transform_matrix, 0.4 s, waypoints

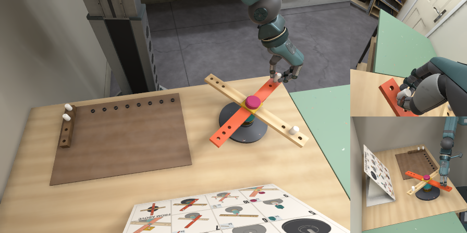R 316 667 135, 0 0 -100, 38 92 0, 10, tips 15 34 124, 24 59 125, 6 59 125. Base. Camera 774 392 605, -51 -9 -86, -9 99 -5
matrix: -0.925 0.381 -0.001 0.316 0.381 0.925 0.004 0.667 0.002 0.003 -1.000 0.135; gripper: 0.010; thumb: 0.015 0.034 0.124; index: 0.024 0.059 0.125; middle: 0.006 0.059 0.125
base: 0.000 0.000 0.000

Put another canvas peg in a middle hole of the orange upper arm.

matrix: -0.925 0.380 -0.002 0.316 0.380 0.925 0.004 0.667 0.003 0.003 -1.000 0.127; gripper: 0.000; thumb: 0.016 0.047 0.120; index: 0.023 0.051 0.123; middle: 0.006 0.053 0.123
